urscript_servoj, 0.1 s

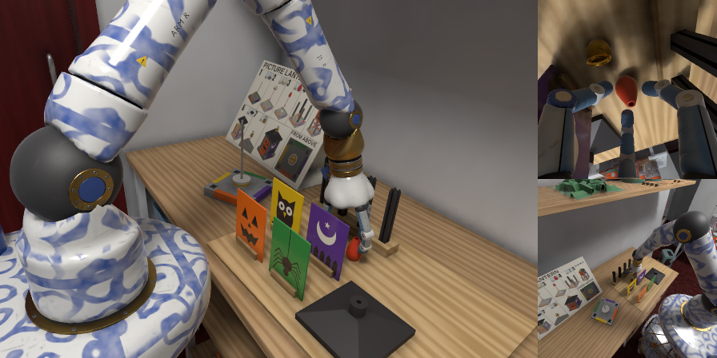R joints -16 36 -17 113 -2 24 49, 524 -33 52, 15 -18 -97, 70 -68 23, 43, tips 0 -30 147, 25 15 147, -25 15 147. Torso joints 515. Base. Camera 36 -435 496, 50 73 -46, 84 -54 5
servoj([-0.2772, 0.6302, -0.3031, 1.9677, -0.0363, 0.4230, 0.8489])
rq_move(178)
set_thumb([0.000, -0.030, 0.147])
set_index([0.025, 0.015, 0.147])
set_middle([-0.025, 0.015, 0.147])
set_torso([0.515])
set_base([0.000, 0.000, 0.0000])

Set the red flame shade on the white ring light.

servoj([-0.2620, 0.6735, -0.2931, 1.9628, -0.0280, 0.3743, 0.8447])
rq_move(194)
set_thumb([0.000, -0.025, 0.147])
set_index([0.021, 0.012, 0.147])
set_middle([-0.020, 0.012, 0.147])
set_base([0.000, 0.000, 0.0001])
